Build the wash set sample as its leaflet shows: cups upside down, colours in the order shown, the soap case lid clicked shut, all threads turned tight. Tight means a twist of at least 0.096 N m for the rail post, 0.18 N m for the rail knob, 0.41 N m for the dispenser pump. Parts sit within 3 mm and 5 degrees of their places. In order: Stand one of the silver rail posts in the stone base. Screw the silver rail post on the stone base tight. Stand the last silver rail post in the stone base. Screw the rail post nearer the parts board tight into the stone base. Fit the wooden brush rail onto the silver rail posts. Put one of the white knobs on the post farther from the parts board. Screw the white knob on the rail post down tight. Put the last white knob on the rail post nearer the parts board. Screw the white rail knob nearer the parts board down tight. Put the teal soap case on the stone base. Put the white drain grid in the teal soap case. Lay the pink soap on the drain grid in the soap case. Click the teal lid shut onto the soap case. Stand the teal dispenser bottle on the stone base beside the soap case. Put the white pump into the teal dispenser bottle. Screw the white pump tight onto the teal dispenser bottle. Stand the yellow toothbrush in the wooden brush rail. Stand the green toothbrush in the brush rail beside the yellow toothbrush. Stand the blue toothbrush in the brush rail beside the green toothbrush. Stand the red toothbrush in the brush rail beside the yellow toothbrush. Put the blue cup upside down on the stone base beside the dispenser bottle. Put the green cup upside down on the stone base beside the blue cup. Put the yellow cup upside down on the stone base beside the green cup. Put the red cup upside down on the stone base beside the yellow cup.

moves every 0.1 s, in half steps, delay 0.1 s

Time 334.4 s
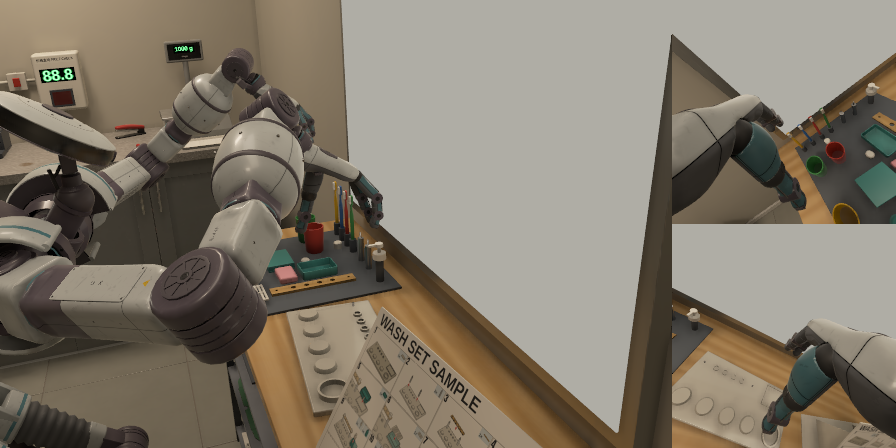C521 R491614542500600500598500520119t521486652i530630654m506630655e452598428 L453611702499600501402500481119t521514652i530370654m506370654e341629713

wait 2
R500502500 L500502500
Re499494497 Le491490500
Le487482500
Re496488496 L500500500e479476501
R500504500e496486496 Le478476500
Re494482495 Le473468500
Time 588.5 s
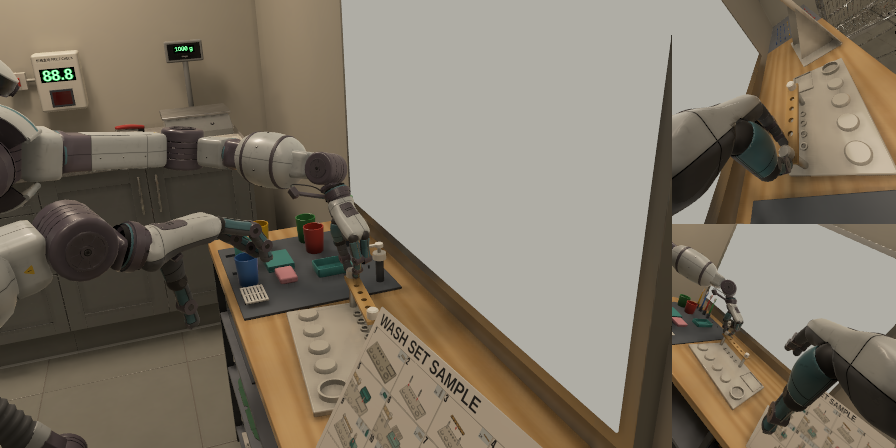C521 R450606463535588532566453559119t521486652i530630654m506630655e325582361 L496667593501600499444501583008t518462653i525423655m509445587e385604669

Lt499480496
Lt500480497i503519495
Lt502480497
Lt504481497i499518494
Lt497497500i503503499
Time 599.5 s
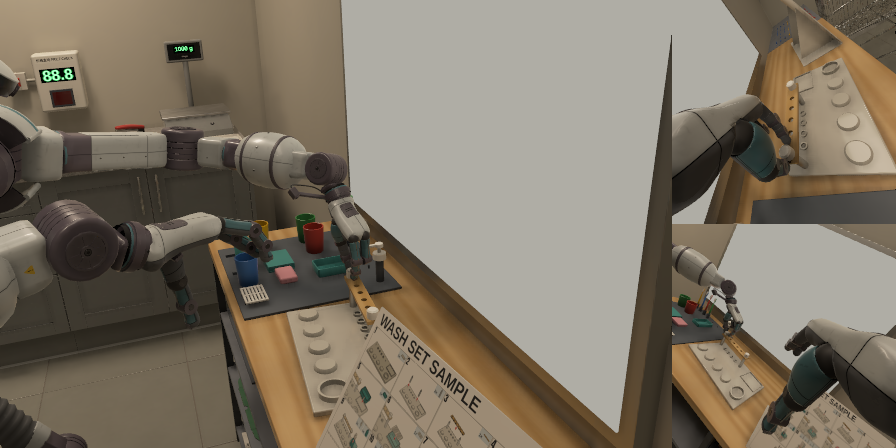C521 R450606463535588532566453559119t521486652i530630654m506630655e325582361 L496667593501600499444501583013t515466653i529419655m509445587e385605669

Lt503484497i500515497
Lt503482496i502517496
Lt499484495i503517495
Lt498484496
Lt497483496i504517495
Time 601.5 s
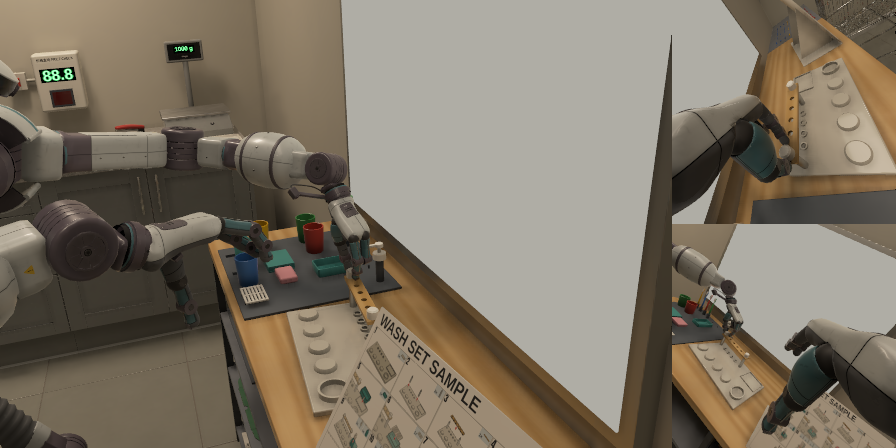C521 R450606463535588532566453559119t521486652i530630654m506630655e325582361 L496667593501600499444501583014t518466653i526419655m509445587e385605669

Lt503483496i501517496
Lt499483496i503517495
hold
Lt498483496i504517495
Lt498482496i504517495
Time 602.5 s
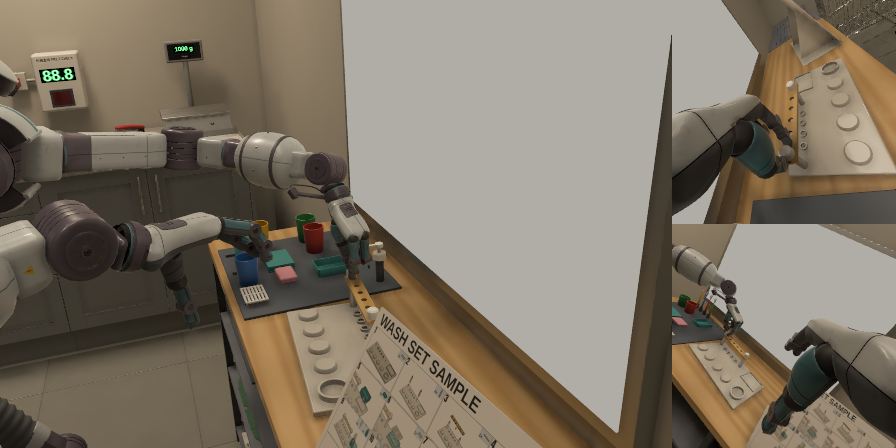C521 R450606463535588532566453559119t521486652i530630654m506630655e325582361 L496667593501600499444501583003t510458653i534426655m509445587e385605669

Lt497497500i503503500
Lt495501500i504499500
hold
Lt500505500i500496500
Lt507508500i493492500
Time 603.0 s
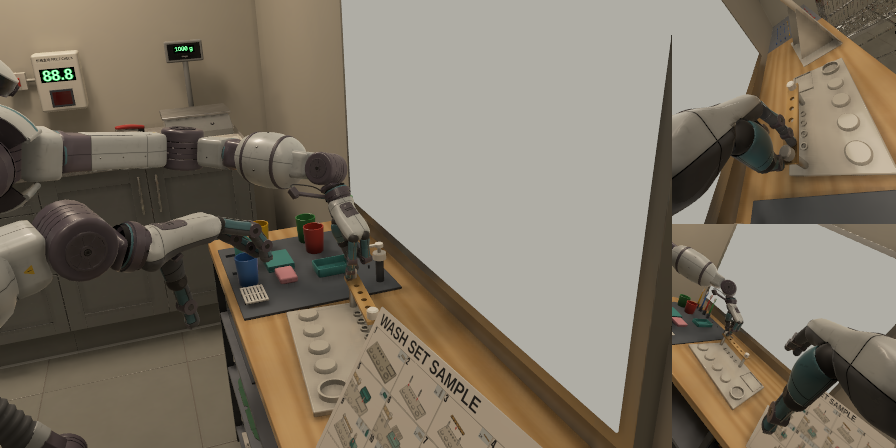C521 R450606463535588532566453559119t521486652i530630654m506630655e325582361 L496667593501600499444501583000t503457653i541428655m509445587e385605669

Lt514510500i487491500
Lt515507500i485493500
Lt510501499i490500499
Lt506491498i497509498
Lt504484496i501517496
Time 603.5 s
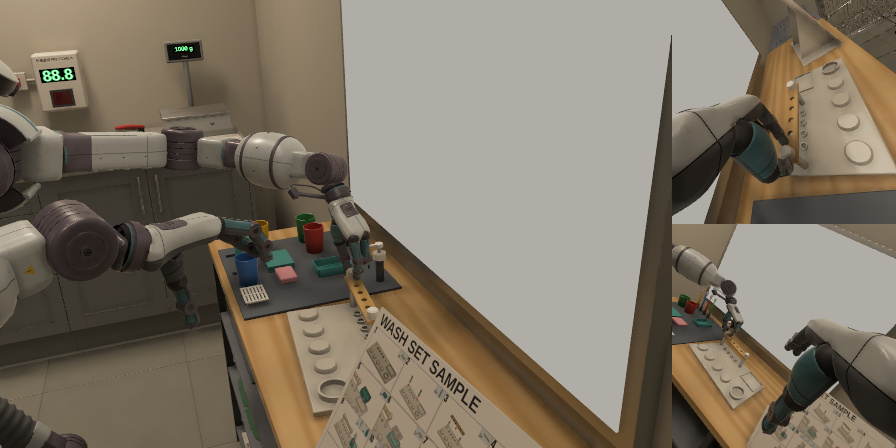C521 R450606463535588532566453559119t521486652i530630654m506630655e325582361 L496667593501600499444501583014t519466653i525419655m509445587e385605669

Lt499483496i502518495
hold
Lt498483496i503517495
Lt499482496i505517495
Lt499481496i506517495
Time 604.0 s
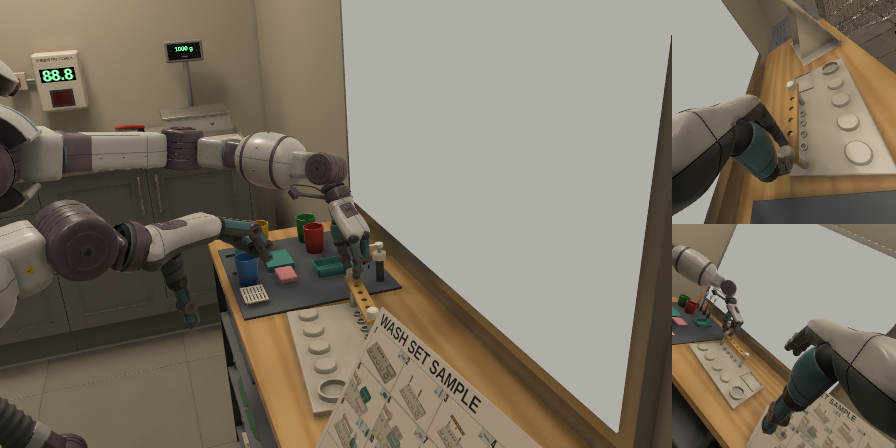C521 R450606463535588532566453559119t521486652i530630654m506630655e325582361 L496667593501600499444501583008t518463652i524423654m509445587e385605669

Lt499481496i505518495
Lt501480496i503519494
Lt502480497
Li499518494
Lt497497500i503504500
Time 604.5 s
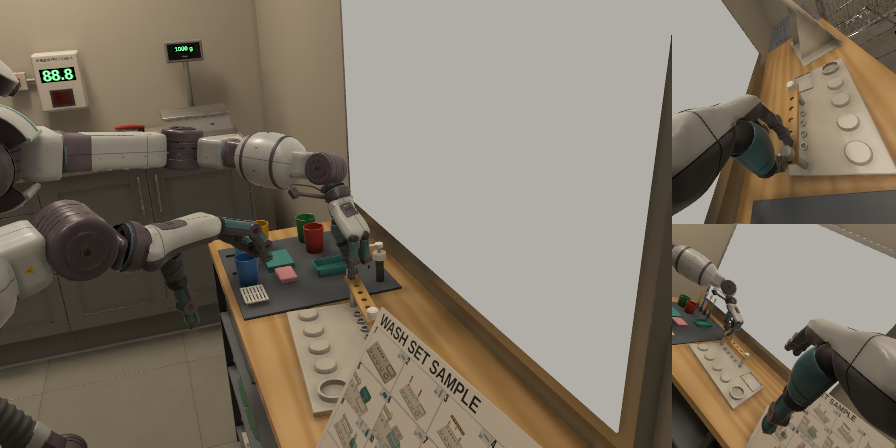C521 R450606463535588532566453559119t521486652i530630654m506630655e325582361 L496667593501600499444501583001t509457652i535427655m509445587e385605669

Lt497500500i504501500
Lt496502500i504499500
Lt498503500i501497500
Lt504507500i495493500
Lt512510500i489491500
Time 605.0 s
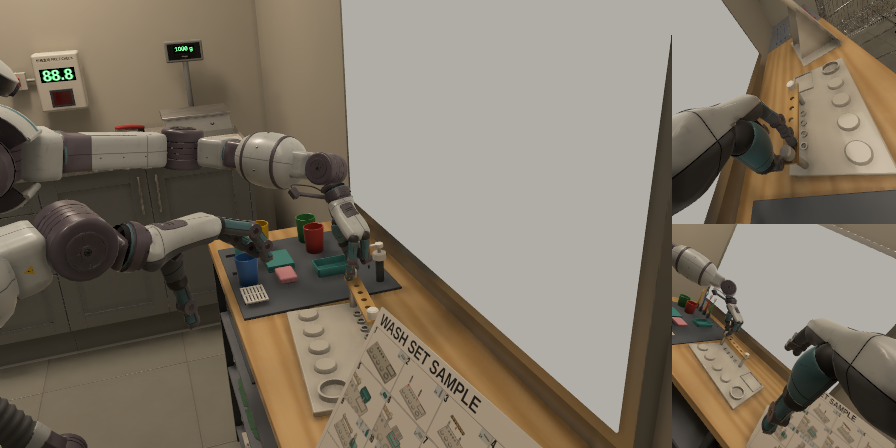C521 R450606463535588532566453559119t521486652i530630654m506630655e325582361 L496667593501600499444501583000t503457653i541428655m509445587e385605669

Lt516509500i485492500
Lt512504500i488497500
Lt507495499i494506499
Lt504486497i500515497
Lt503482496i502518496
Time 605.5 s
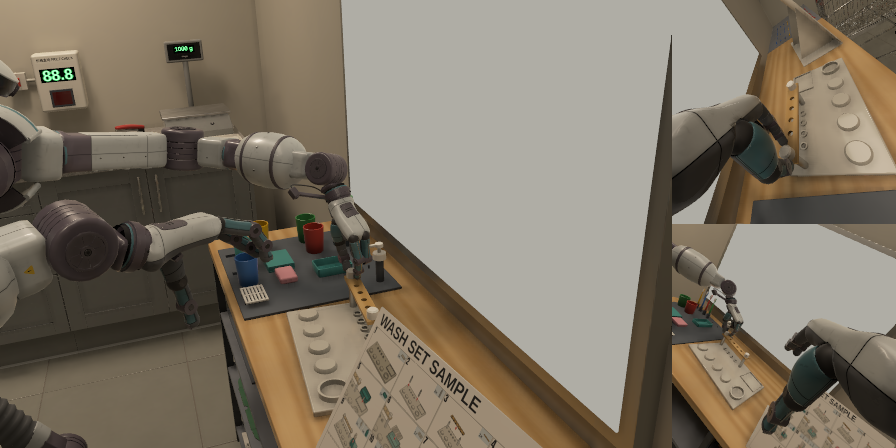C521 R450606463535588532566453559119t521486652i530630654m506630655e325582361 L496667593501600499444501583012t520465653i524420655m509445587e385605669

Lt499483496i503517495
hold
Lt498483496i504517495
Lt498482496
Lt499481496i504518494
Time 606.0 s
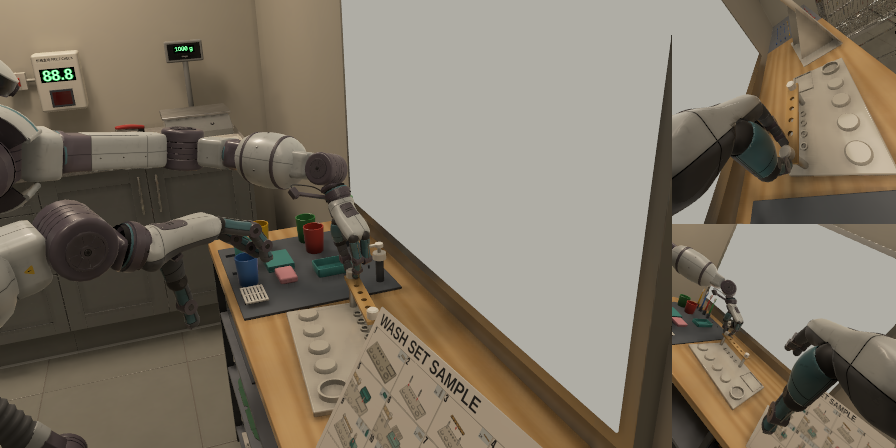C521 R450606463535588532566453559119t521486652i530630654m506630655e325582361 L496667593501600499444501583008t517462653i526423655m509445587e385605669

Lt500480496i504518494
Lt501480496i503519494
Lt503480497i501519495
hold
Lt497498500i503502500
